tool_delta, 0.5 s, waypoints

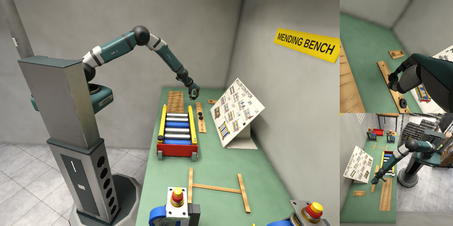R 191 560 1152, 2 100 1, 90 -3 43, 13, tips 15 28 124, 16 67 125, 6 45 62. Base. Camera 654, 1 52 86, 100 -2 0

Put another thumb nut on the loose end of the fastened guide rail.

R475390457500499498487t500506498i501494499m500499501 B500500501
